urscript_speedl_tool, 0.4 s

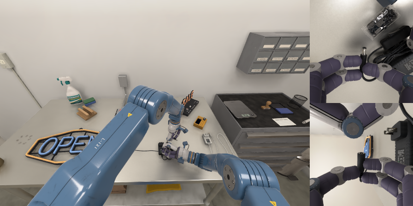R 35 632 409, -92 4 39, 7 99 8, 2, tips 0 -10 128, 12 10 130, -12 7 130. L 111 663 496, 2 100 -3, -67 -1 -74, 0, tips 0 10 129, 12 -8 130, -12 -6 130. Camera 1597, -1 61 79, 100 1 0

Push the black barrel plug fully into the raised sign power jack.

speedl(in_tool([0.000, 0.000, 0.000, 0.00, 0.00, 0.00]), a=5) # right
rq_move(255) # right
set_thumb([0.000, 0.000, 0.000]) # right
set_index([0.000, 0.000, 0.000]) # right
set_middle([0.000, 0.000, 0.000]) # right
speedl(in_tool([-0.011, 0.013, -0.038, 0.07, 0.02, 0.65]), a=5) # left
rq_move(255) # left
set_thumb([0.000, 0.000, 0.000]) # left
set_index([0.000, 0.000, 0.000]) # left
set_middle([0.000, 0.000, 0.000]) # left
